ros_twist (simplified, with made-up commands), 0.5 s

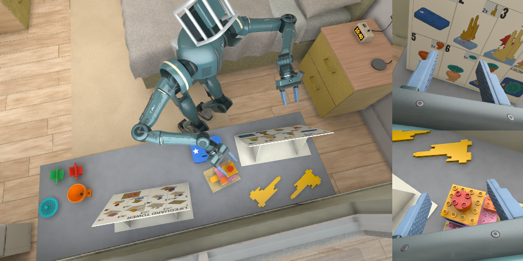R 537 -329 150, 81 9 -58, 11 -99 0, 78. L 553 114 259, 71 -41 -57, -50 -87 1, 55. Base. Camera 585 -601 1256, -26 25 -93, 73 69 -2

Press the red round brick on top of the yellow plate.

right_twist: {linear: {x: -0.114, y: 0.016, z: 0.079}, angular: {x: 0.02, y: 0.00, z: 0.00}}
right_gripper: {position: 0.080}
left_twist: {linear: {x: 0.000, y: 0.000, z: 0.000}, angular: {x: 0.00, y: 0.00, z: 0.00}}
left_gripper: {position: 0.055}
cmd_vel: {linear: {x: 0.000, y: 0.000}, angular: {z: 0.000}}
